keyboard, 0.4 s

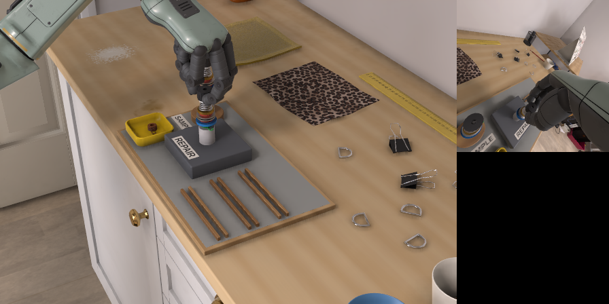R -51 548 988, 1 100 0, 76 0 -65, 21, tips 18 37 148, 31 78 149, 7 76 150, -14 52 68. Camera 1582, -1 56 83, 100 2 0

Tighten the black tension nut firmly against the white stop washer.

> f1 s1 q19 z3 thumb 0 -2 0 middle 0 1 0 ring 0 -1 5
